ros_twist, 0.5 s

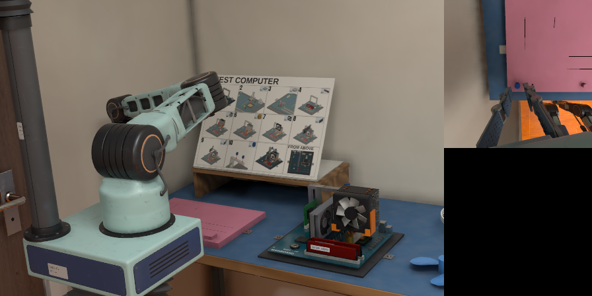R 465 406 57, 0 0 -100, 26 -96 0, 30. Base. Camera -940 -894 726, 79 55 -27, 55 -83 -8

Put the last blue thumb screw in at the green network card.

twist: {linear: {x: -0.001, y: 0.003, z: -0.045}, angular: {x: -0.01, y: 0.01, z: 0.00}}
gripper: {position: 0.030}
cmd_vel: {linear: {x: 0.000, y: 0.000}, angular: {z: 0.000}}
